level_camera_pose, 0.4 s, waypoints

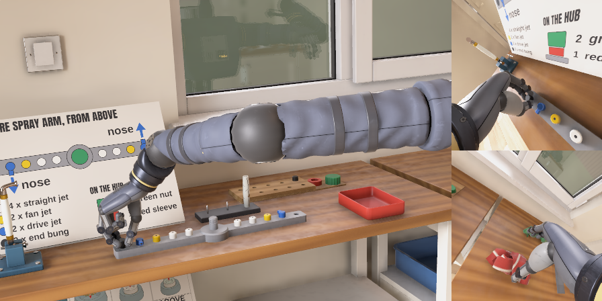R 661 262 1504, 0 100 0, -18 0 98, 96, tips 15 -12 123, 21 106 124, 4 106 125, -13 107 122, -28 104 102. L -237 481 1210, 0 100 0, 99 0 -13, 5, tips 14 -38 124, 25 -59 126, 6 -57 125, -9 -41 58, -21 -41 52. Base. Camera 1314, -1 24 97, 100 6 0
R665566626500600500482500598096t500500500i500500500m500500500r500500500l500500500 L441620553500600500599500487005t500500500i500500500m500500500r500500500l500500500 B500500500

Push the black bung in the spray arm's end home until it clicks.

L440623553508599493599492487000t504478490i496514495m500510496r499499499
